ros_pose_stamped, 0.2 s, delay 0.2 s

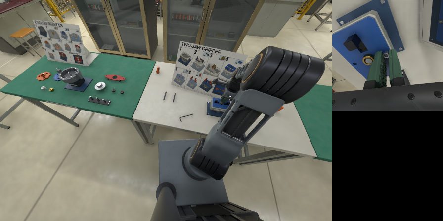R 405 -225 98, 1 0 -100, 88 -47 1, 9. Base. Camera 7 163 661, 51 -3 -86, -5 -100 0
pose: {position: {x: 0.4053, y: -0.2251, z: 0.0980}, orientation: {x: 0.858, y: 0.514, z: 0.003, w: 0.005}}
gripper: {position: 0.0090}
base: {forward: 0.0000, left: 0.0000, turn_left: 0.000}

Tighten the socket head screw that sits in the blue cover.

pose: {position: {x: 0.4066, y: -0.2256, z: 0.0980}, orientation: {x: 0.823, y: 0.568, z: 0.002, w: 0.004}}
gripper: {position: 0.0240}
